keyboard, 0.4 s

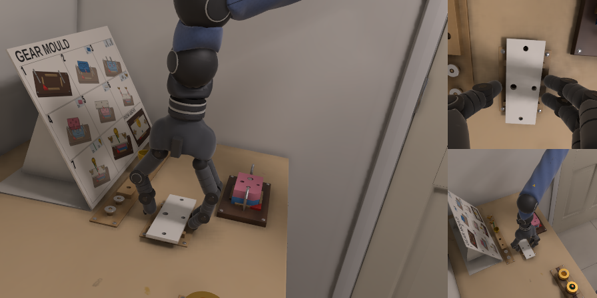R -28 391 645, 0 100 0, 99 0 -15, 63, tips 0 -43 177, 15 42 178, -15 42 178. Base. Camera 1243, 6 38 92, 99 -16 0

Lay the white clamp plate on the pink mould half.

> f1 x8 thumb 0 5 0 index 0 -5 0 middle 0 -4 0
